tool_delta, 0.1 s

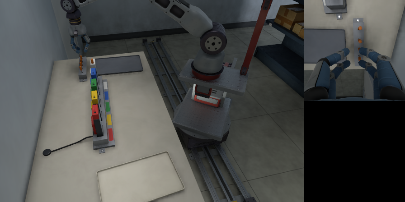R -401 598 1124, 1 100 -2, -98 1 -21, 22, tips 18 -19 146, 18 19 147, -18 19 147, -18 -19 147. Base. Camera 744, 0 66 75, 100 0 0

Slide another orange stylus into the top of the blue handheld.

R451516521499498500499t500500500i500500500m500500500r500500500 B500500500
